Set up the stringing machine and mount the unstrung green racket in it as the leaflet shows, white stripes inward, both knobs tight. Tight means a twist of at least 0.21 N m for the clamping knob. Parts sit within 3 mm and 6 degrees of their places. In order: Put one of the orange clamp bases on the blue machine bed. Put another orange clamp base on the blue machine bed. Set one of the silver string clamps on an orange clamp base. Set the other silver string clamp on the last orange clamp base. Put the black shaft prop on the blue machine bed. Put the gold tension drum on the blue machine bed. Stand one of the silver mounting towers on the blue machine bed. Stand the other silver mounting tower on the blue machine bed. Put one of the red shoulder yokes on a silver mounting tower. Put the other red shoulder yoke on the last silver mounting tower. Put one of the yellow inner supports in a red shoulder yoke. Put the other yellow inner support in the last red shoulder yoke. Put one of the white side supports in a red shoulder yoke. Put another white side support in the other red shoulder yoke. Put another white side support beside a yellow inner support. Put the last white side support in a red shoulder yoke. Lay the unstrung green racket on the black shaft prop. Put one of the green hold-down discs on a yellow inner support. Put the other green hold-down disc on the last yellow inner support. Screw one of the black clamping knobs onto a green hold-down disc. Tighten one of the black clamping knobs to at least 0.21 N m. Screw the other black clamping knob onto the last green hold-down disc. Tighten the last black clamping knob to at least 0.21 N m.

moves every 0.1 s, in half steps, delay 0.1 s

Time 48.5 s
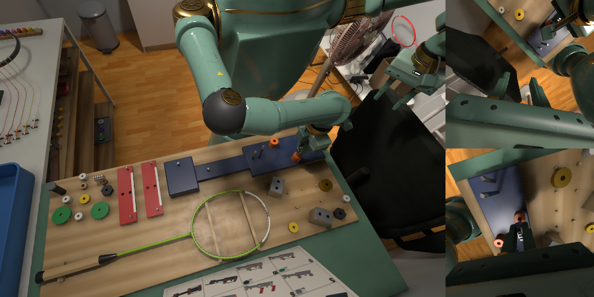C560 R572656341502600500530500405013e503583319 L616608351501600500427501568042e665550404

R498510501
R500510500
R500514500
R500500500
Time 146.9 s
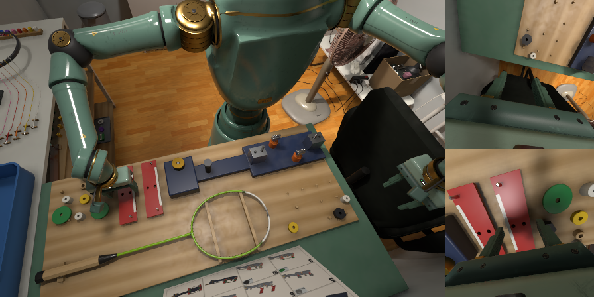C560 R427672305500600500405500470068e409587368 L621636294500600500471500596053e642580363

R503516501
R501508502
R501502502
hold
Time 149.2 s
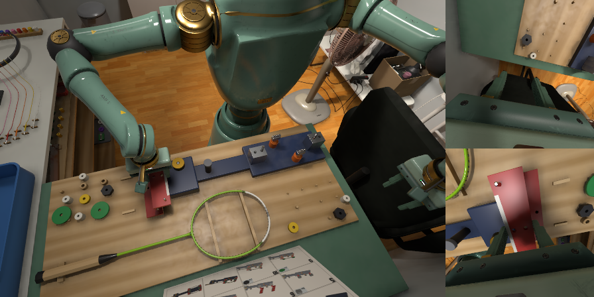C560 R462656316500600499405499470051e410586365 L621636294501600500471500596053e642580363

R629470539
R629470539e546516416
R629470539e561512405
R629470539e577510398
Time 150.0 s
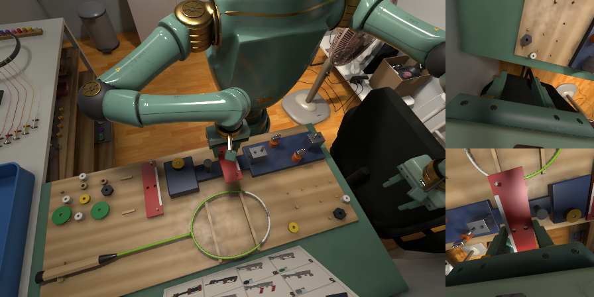C560 R514644333500600499405500470051e442592328 L621636294501600500471500596053e642580363

R623492538
R596508530
R564524523
R535522512
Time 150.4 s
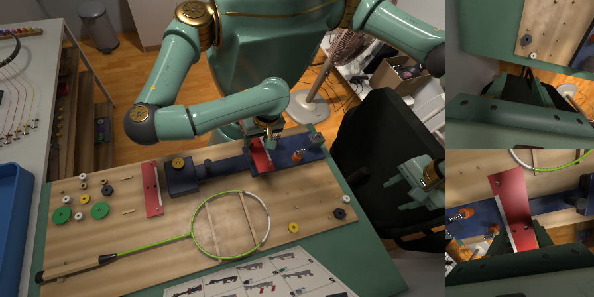C560 R534646339500600500405500470051e464595319 L621636294500600500471500596053e642580363

R517512506
R507502500500500500500
hold
hold
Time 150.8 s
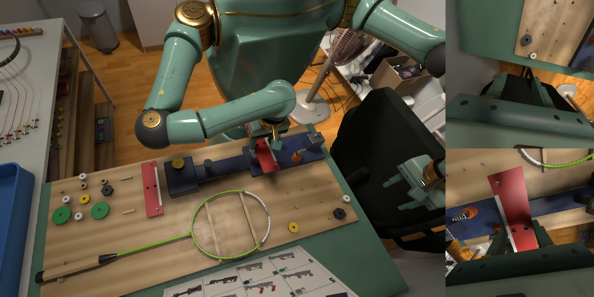C560 R536648340500600500405500470051e467597318 L621636294500600500471500596053e642580363

R499498503
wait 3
R500500500
R499506498
R498508497498500501500
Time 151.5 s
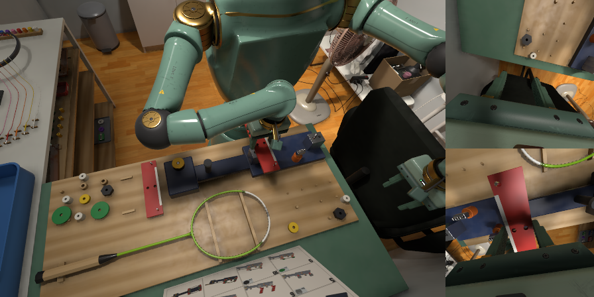C560 R536648340500600500405500470051e467597318 L621636294500600500471500596053e642580363

R499510498
R500510500
R499510503
R498510501
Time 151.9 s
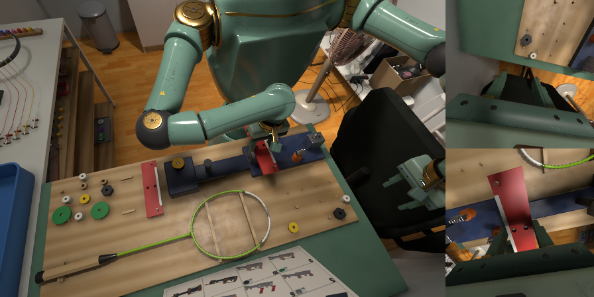C560 R536650340500600499405500470051e467598319 L621636294500600500471500596053e642580363

R498510501
R498510501
R498510501
R498510501
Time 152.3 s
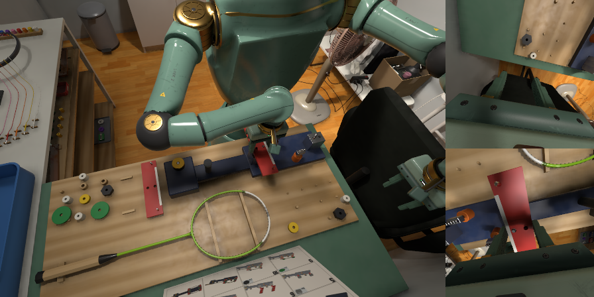C560 R536653340500600499405500470051e466600319 L621636294500600500471500596053e642580363

R498512501
R500498500
hold
hold
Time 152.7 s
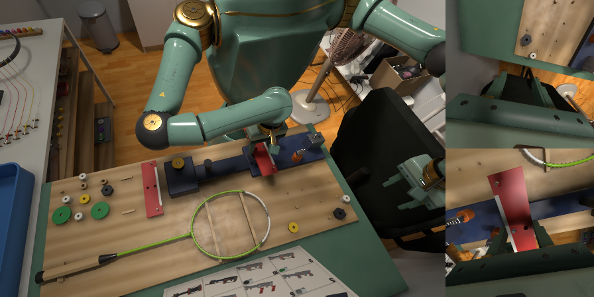C560 R536653339500600499405500470052e467599319 L621636294500600500471500596053e642580363

hold
hold
hold
hold
R499500503
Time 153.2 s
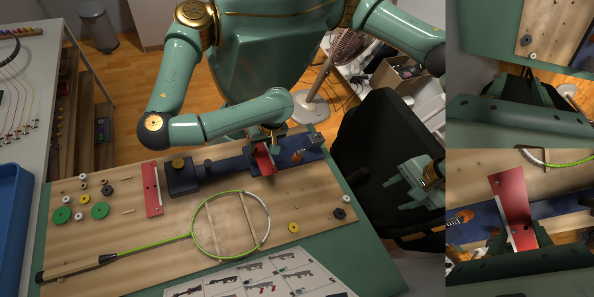C560 R536653339500600499405500470051e467599319 L621636294500600500471500596053e642580363

R498500504
R499500505
R498500504
R496500500
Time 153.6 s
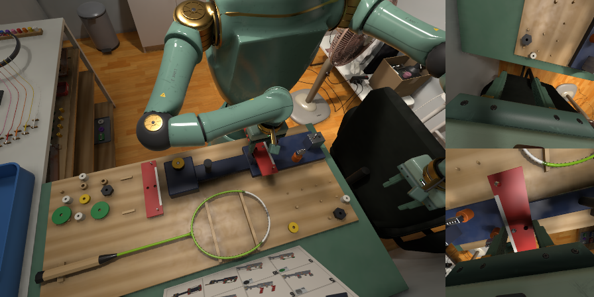C560 R536653340500600499405500470051e467600319 L621636294500600500471500596053e642580363

R495500499
R497500499
R500500500
R503500501
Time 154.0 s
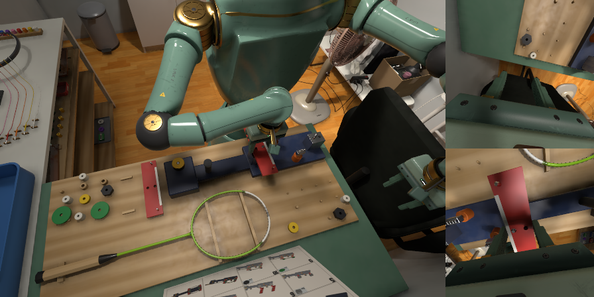C560 R536653340500600500405500470051e466600319 L621636294500600500471500596053e642580363

R504500500
R502500496
R498500497
hold
